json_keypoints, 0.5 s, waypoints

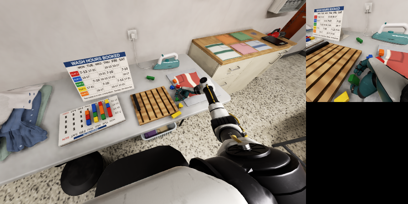R 504 -380 774, -12 60 -79, 98 21 1, 34, tips 15 23 124, 24 71 125, 7 71 125, -10 40 66, -21 39 59. Base. Head -17 52. Camera 86 -28 1419, 55 -18 -81, -30 -95 1
{"arm": {"points": [518.7, -451.2, 869.5, 478.1, -385.2, 774.1, 530.5, -374.1, 774.4], "thumb": [15.0, 22.6, 124.0], "index": [23.7, 71.1, 125.1], "middle": [6.5, 71.1, 124.9], "ring": [-9.8, 40.1, 65.9], "little": [-20.9, 39.4, 59.2]}, "base": [0.0, 0.0, 0.000], "head": [-0.302, 0.901]}

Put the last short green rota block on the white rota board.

{"arm": {"points": [518.4, -449.7, 862.4, 478.5, -383.6, 766.9, 529.8, -372.7, 767.3], "thumb": [15.0, 24.5, 124.0], "index": [23.6, 69.1, 125.1], "middle": [6.5, 69.4, 125.0], "ring": [-9.9, 40.1, 65.6], "little": [-21.4, 39.4, 58.5]}, "head": [-0.300, 0.899]}
